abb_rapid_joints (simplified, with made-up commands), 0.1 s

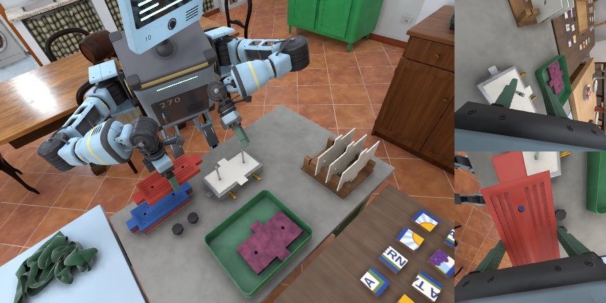R joints 118 38 -79 106 93 -101 -36, 488 -164 160, 0 0 -100, 97 25 0, 100. L joints 130 34 -101 135 55 -98 -9, 471 138 153, 66 15 -73, 72 -39 58, 52. Torso joints 391. Base. Camera 1068 -92 810, -66 17 -73, 39 91 -14
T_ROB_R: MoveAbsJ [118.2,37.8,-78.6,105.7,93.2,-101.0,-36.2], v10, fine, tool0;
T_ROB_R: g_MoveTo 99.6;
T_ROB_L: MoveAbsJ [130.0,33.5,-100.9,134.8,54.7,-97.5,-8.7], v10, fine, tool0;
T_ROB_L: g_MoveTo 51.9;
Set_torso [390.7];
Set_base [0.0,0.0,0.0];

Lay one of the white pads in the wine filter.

T_ROB_R: MoveAbsJ [119.0,28.3,-79.4,101.7,92.7,-100.4,-30.8], v400, fine, tool0;
T_ROB_R: g_MoveTo 89.6;
T_ROB_L: MoveAbsJ [128.4,42.2,-96.8,133.3,53.1,-95.3,2.0], v400, fine, tool0;
Set_torso [392.3];
Set_base [-0.1,0.0,0.0];
